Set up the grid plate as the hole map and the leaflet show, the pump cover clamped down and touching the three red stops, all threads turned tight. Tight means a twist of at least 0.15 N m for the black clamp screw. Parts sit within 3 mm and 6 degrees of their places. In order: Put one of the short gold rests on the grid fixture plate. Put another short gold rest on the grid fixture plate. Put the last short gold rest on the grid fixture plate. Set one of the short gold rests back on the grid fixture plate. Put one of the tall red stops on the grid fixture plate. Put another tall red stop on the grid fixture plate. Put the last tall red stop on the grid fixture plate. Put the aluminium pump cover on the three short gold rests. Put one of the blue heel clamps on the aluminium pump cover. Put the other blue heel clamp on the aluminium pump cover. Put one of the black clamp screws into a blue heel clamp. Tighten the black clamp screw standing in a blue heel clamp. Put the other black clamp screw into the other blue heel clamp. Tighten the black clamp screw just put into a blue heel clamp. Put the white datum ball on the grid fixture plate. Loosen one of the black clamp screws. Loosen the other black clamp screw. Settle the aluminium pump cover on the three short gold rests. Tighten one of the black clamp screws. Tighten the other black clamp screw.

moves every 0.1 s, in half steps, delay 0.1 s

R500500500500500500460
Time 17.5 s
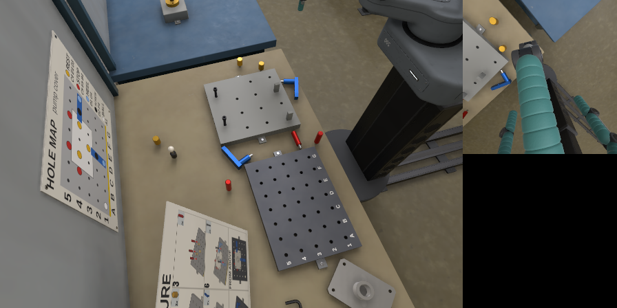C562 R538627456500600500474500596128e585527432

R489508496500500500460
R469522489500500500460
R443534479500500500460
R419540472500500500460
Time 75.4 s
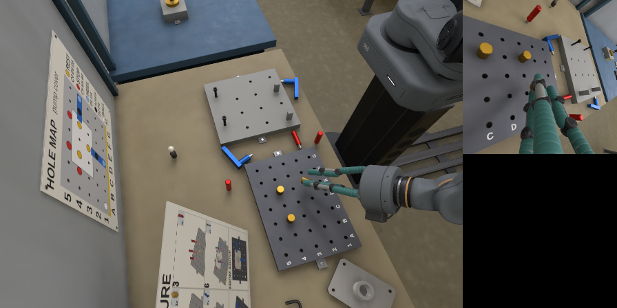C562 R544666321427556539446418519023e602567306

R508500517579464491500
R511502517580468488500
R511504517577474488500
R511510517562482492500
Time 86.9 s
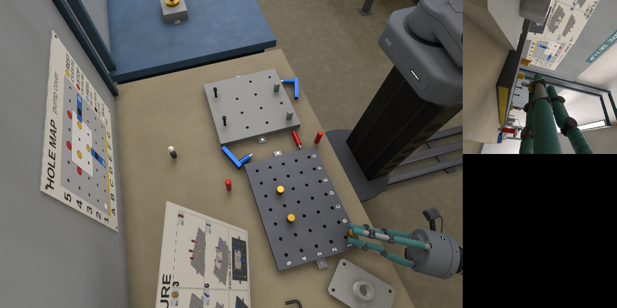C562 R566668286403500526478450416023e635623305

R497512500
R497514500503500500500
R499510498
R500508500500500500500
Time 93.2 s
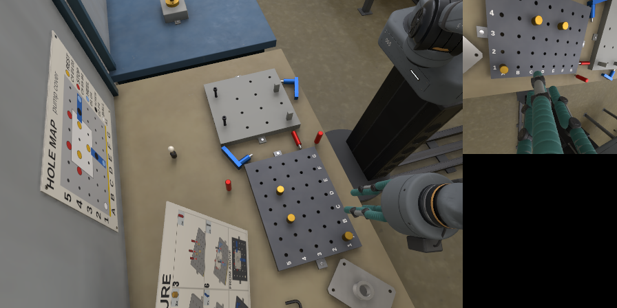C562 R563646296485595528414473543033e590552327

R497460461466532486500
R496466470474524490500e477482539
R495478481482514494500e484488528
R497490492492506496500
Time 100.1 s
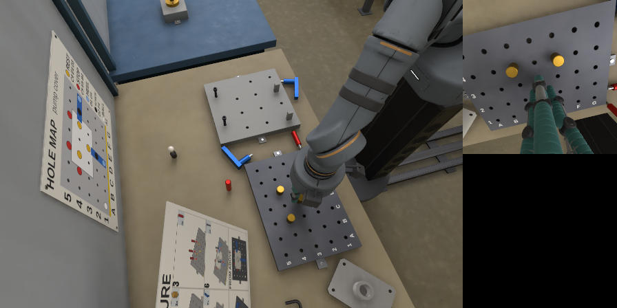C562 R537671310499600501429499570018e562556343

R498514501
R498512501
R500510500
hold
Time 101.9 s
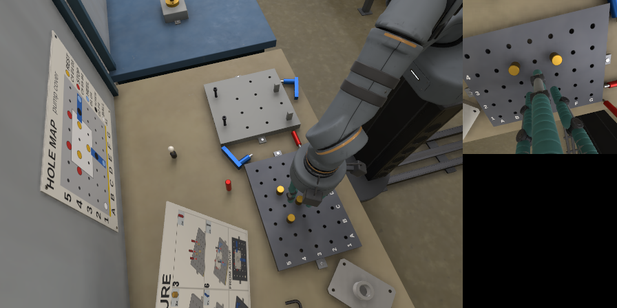C562 R536666310500600502429499571038e562554344

R424454517
R405466521
R401480522499500498500
R399490524
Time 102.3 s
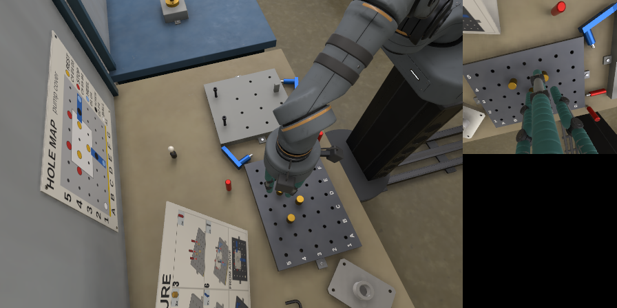C562 R519657313500600502429499571038e557554349

R399496524
R399504524498500501500
R405512521
R427520517
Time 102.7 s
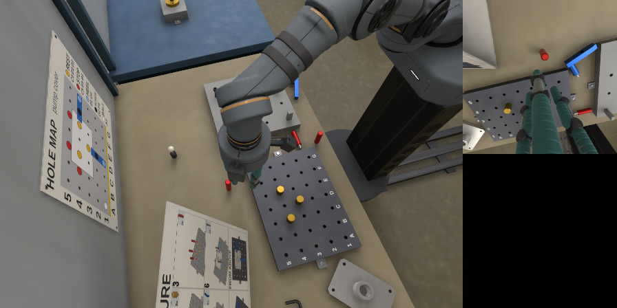C562 R498656319501600501429500571038e544566353

R452524510
R476516501
hold
hold
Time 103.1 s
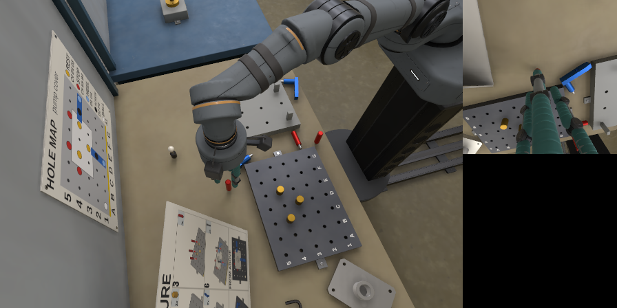C562 R489660320501600501429500571038e537579354

hold
hold
R500518500
R500536500
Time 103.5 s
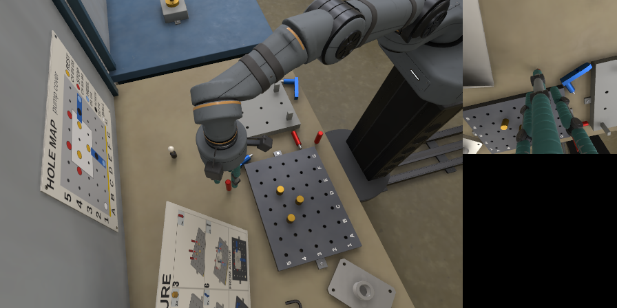C562 R489660320500600500429500571038e537579353

R500546500
R499544498
R499532498
R499520498
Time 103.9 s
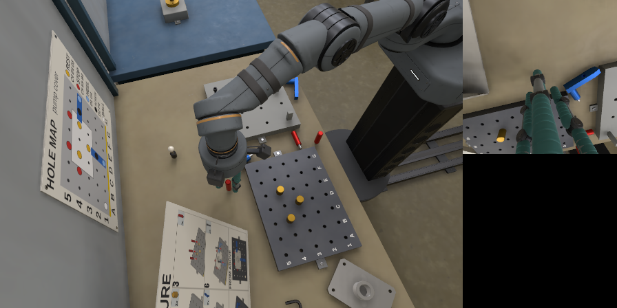C562 R489670320501600501429500571038e536582353

R500510500
hold
hold
R500500500
R500500500500500500462
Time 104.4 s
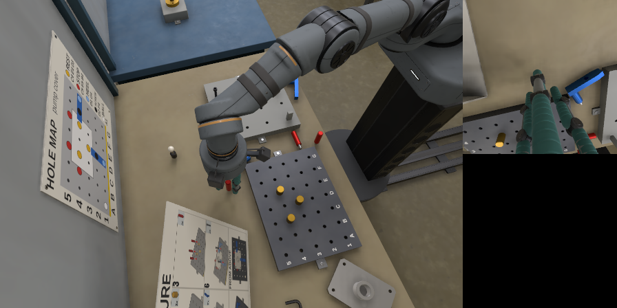C562 R489671320500600500429500571038e536584353

hold
hold
hold
hold
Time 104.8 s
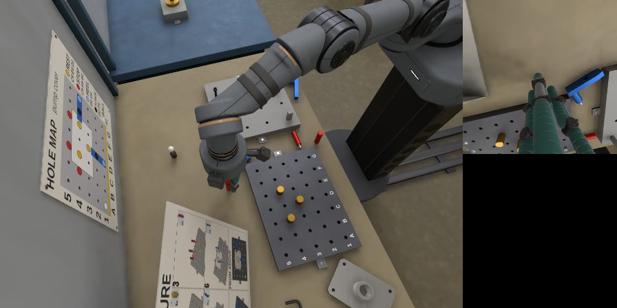C562 R489671320500600500429500571022e536584353

hold
hold
hold
hold
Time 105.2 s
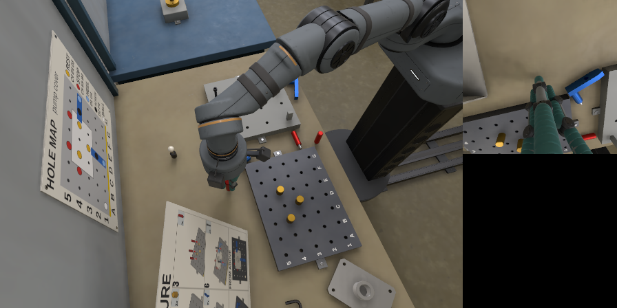C562 R489671320500600501429500571014e536584353

hold
hold
hold
R503480500
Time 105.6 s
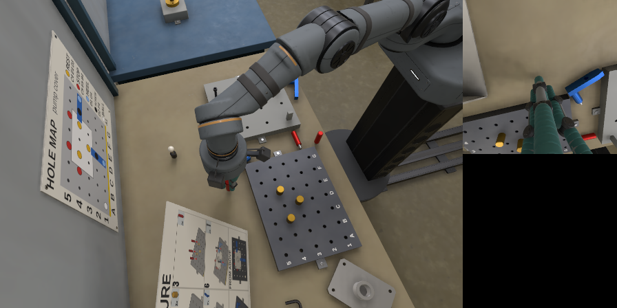C562 R489671320500600501429500571014e536584353

R509460498
R539450492
R573456483
R595472476
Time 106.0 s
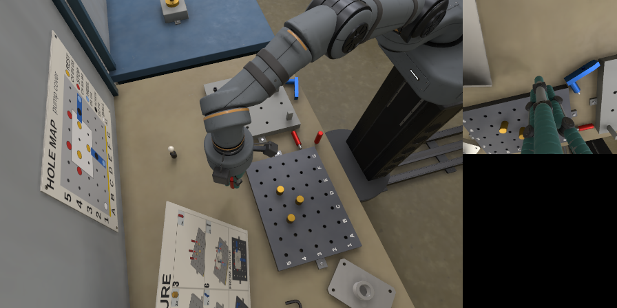C562 R494664319500600500429500571014e538576353

R601490476
R580510482
R553520489
R525516496
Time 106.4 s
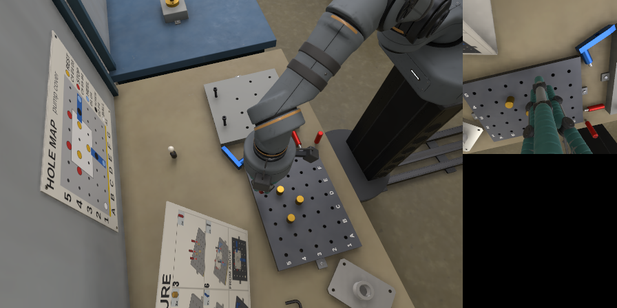C562 R513662315499600500429499571014e550560350

hold
hold
hold
R500500500
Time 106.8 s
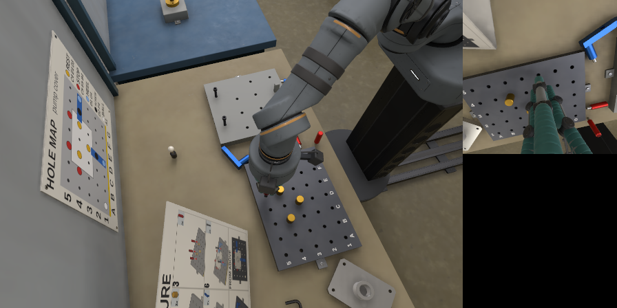C562 R515664314500600501429500571014e551560349

hold
R502502499498500501500
R502508499
R503510500500500503500
R500510500
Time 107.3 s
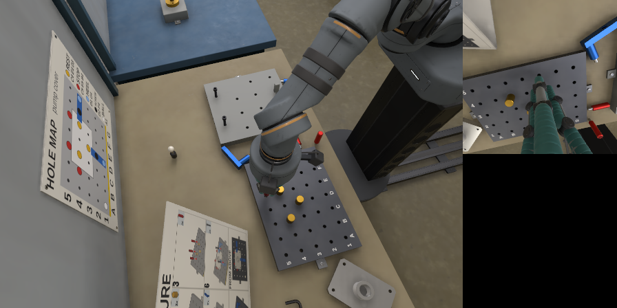C562 R515665314500600500429500571014e551560350

R500508500
R500508500
R500510500
R500514500
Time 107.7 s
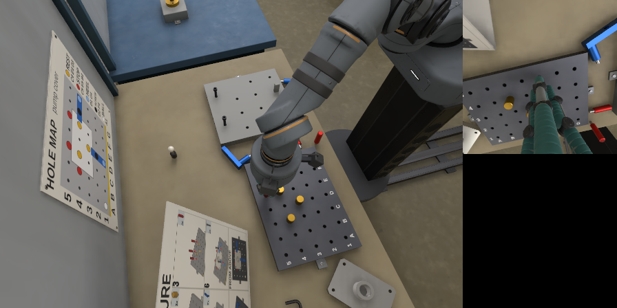C562 R515667314499600500429499571014e551560349

R500514500
R500512500
R500508500
R500504500
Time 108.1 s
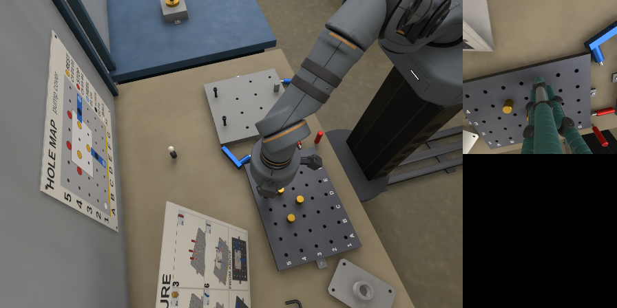C562 R515670314499600500429499571014e550562348

hold
hold
R500502500500500500514
hold
hold
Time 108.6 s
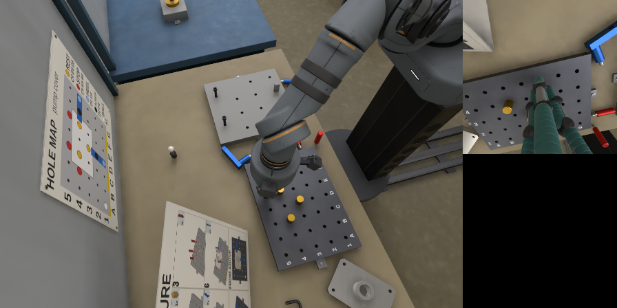C562 R515670314499600500429499571016e550562348

R500500500
hold
hold
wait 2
R500484500
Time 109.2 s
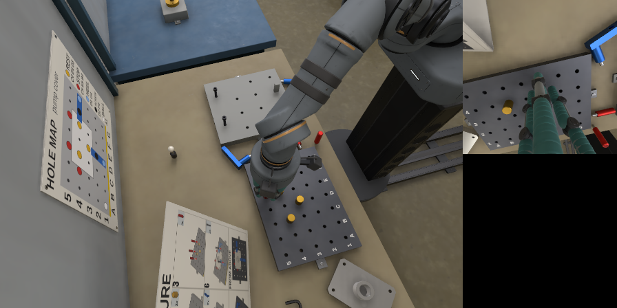C562 R515670314499600500429499571028e550562348

R500466500
R501458502
R501458502
R500458500
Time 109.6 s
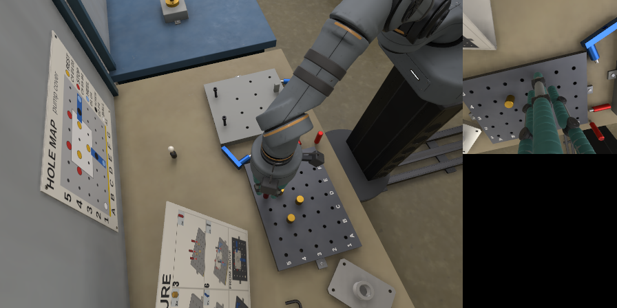C562 R515664314499600500429499571028e552559350

R499462498
R500478500
R500492500
hold
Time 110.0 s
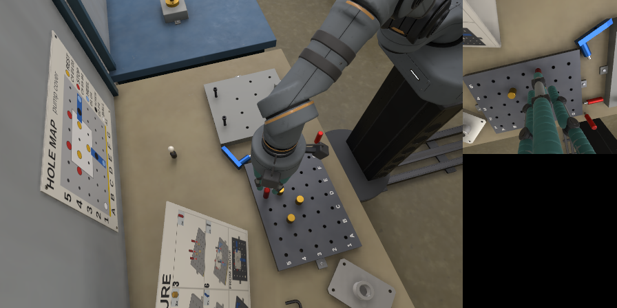C562 R515657314499600500429499571028e553556351

hold
B499500500
B491500500
B476500500
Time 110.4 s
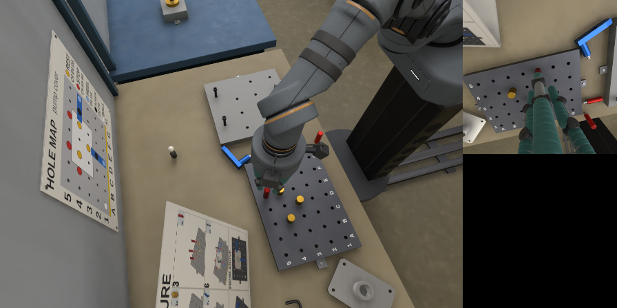C562 R515657314499600500429499571028e553556351

R504498502500500500500 B460500500
B452501500
B452501500
B461500500
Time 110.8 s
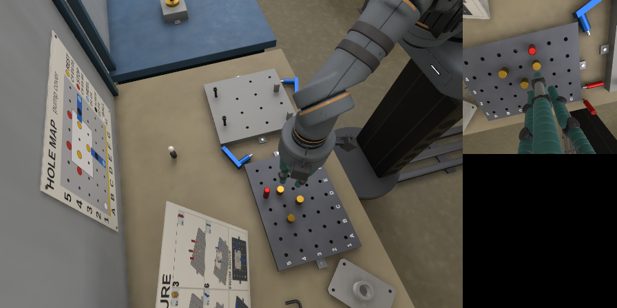C562 R532656319499600500429499571028e567556355

B477500500
hold
hold
hold
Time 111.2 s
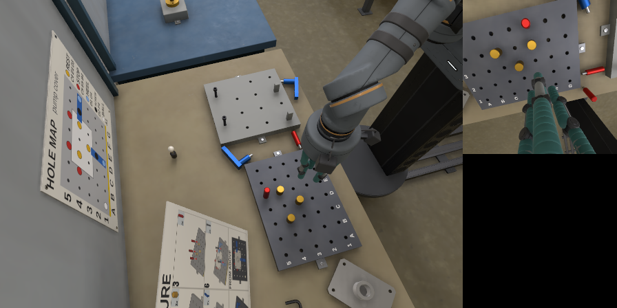C562 R541656321499600500429499571028e579556358

hold
hold
hold
hold
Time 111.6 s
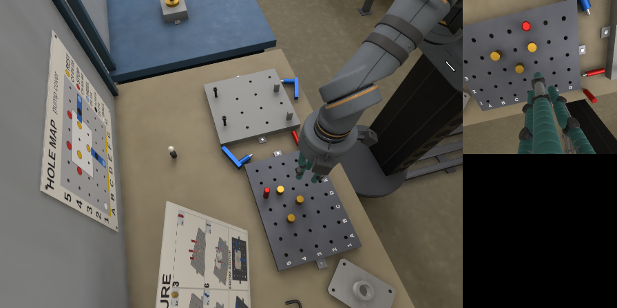C562 R540657321499600500429499571028e578556358

R508500519500504500510
R519498544500508500500
R529496566500512500500
R536492581500516497500
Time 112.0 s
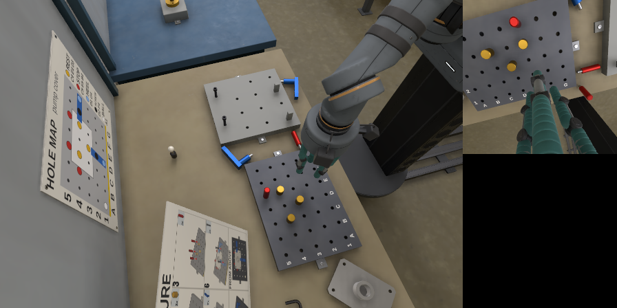C562 R542657327499600500432499573038e579553361

R539492591500520497500
R541494595500520497500
R542500592502520499500
R538508584503518498500
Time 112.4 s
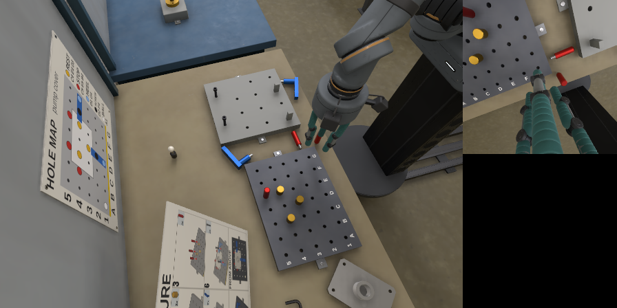C562 R551655346499600499443500582038e584542373

R527520560502512496500
R516528536500506497500
R507522515502502499500
hold
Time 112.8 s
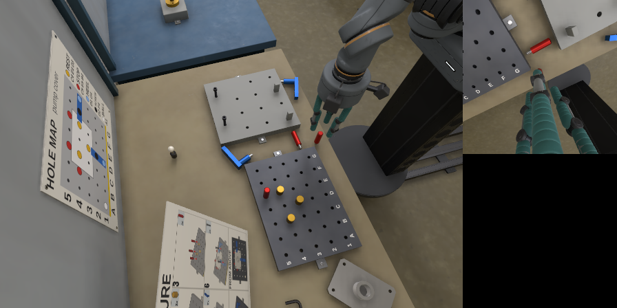C562 R556660358500600499450501586038e585539380

hold
hold
R501518502502500499500
R501536502
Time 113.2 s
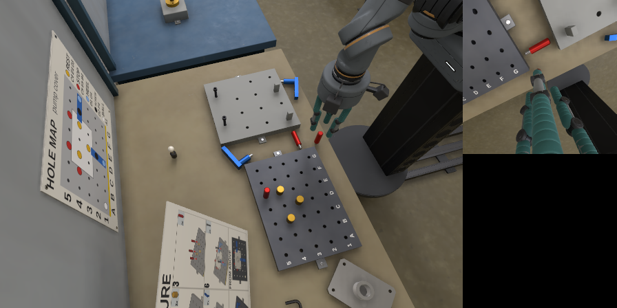C562 R556660358500600500450500586038e584539379

R500544500
R500540500
R500532500
R500520500
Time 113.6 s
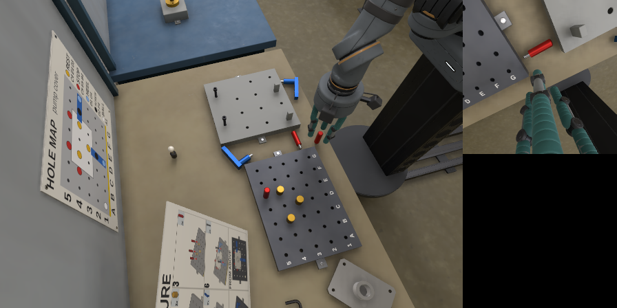C562 R556669358501600501450500586038e580544376

R500510500
hold
hold
hold
R500500500500500500462
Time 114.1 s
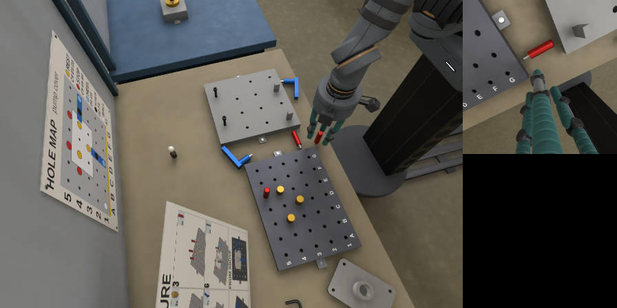C562 R556671358501600501450500586038e578545374

hold
hold
hold
hold
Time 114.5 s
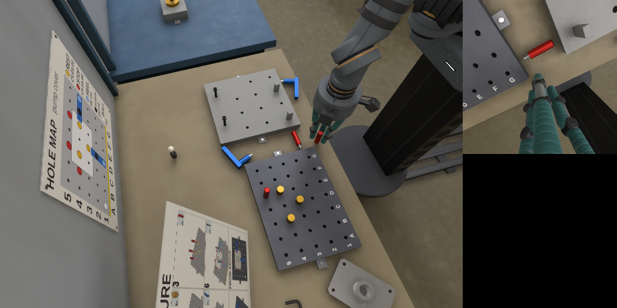C562 R556671358501600501450500586020e578545375

hold
hold
hold
hold
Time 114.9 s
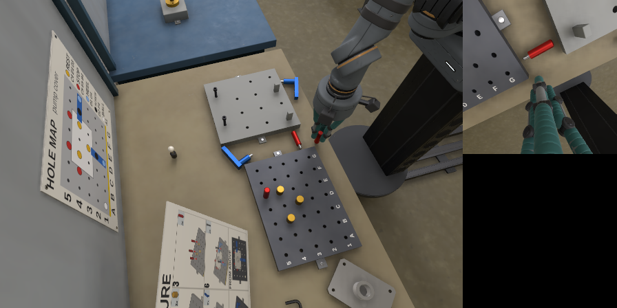C562 R556671358501600501450500586014e578545375

hold
hold
hold
R500484500
R500468500
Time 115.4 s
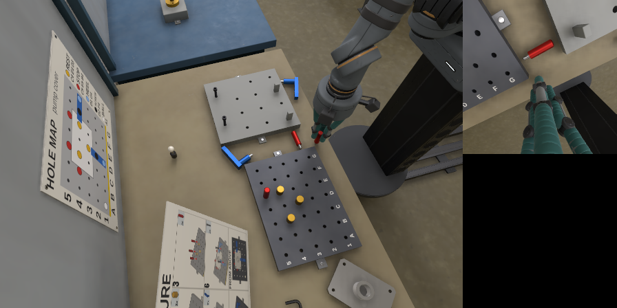C562 R556671358501600501450500586014e578545375

R500452500
R500444500
R500448500
R500460500
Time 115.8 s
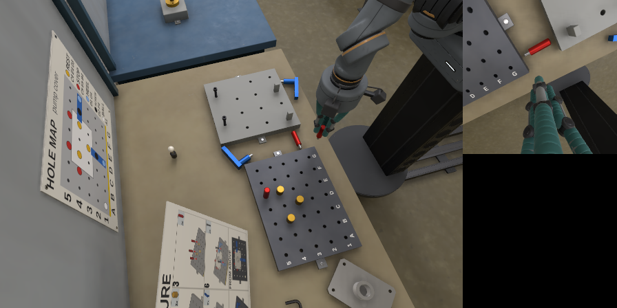C562 R556662358500600500450500586014e583540379

R500478500
hold
hold
hold
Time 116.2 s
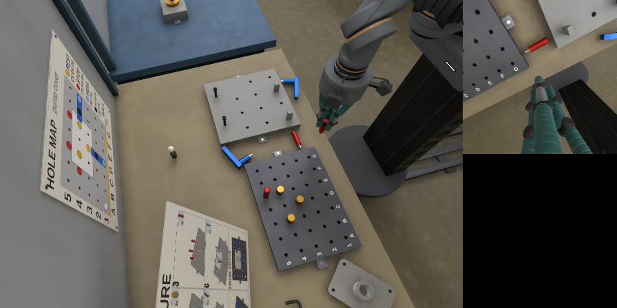C562 R556656358501600501450500586014e586538381

B501500501
B503500507
B508500519
B514499533
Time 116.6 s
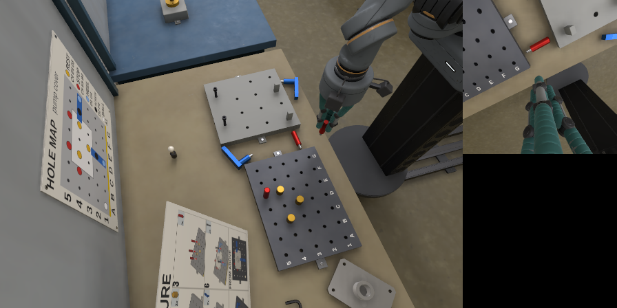C562 R556656356501600501449500586014e586538380

B520499545
B524499556
B528497565
B531495571
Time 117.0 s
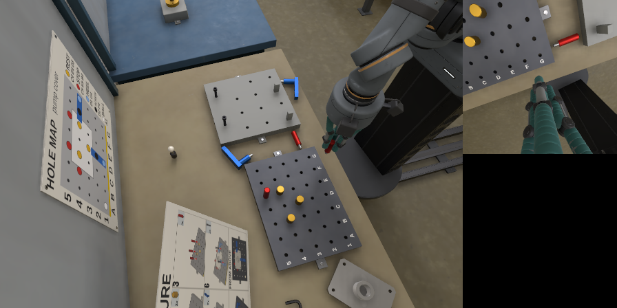C562 R558656339501600501437500577014e585538368

B533494574
B532492575
B530490574
B528490570
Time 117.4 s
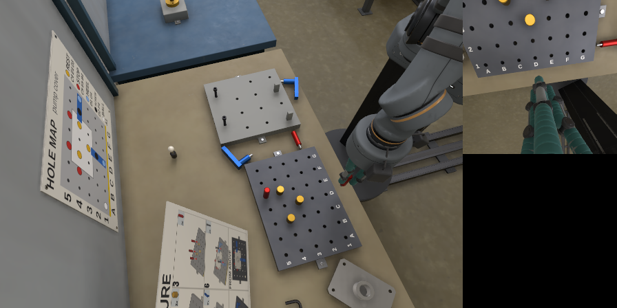C562 R565657315501600501421500561014e584538349

B525489563
B521489554
B516491543
B511494531
